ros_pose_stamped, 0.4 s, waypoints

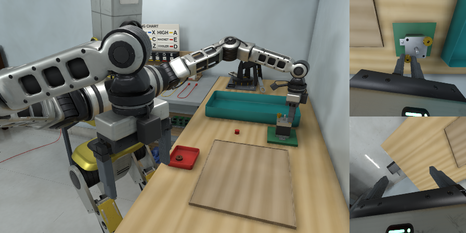R 462 -257 1099, 0 0 -100, 0 100 0, 110. L 446 550 907, 0 0 -100, -18 98 0, 17. Base. Camera 758 -473 1369, -63 65 -42, 73 68 -3
right_pose: {position: {x: 0.4617, y: -0.2571, z: 1.0989}, orientation: {x: 0.000, y: -1.000, z: 0.000, w: 0.000}}
right_gripper: {position: 0.1100}
left_pose: {position: {x: 0.4457, y: 0.5496, z: 0.9071}, orientation: {x: -0.093, y: 0.996, z: 0.001, w: 0.001}}
left_gripper: {position: 0.0175}
base: {forward: 0.0000, left: 0.0000, turn_left: 0.000}

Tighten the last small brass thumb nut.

right_pose: {position: {x: 0.4616, y: -0.2572, z: 1.0989}, orientation: {x: 0.000, y: -1.000, z: 0.000, w: 0.000}}
left_pose: {position: {x: 0.4459, y: 0.5497, z: 0.9070}, orientation: {x: 0.383, y: 0.924, z: 0.000, w: 0.001}}
left_gripper: {position: 0.0000}
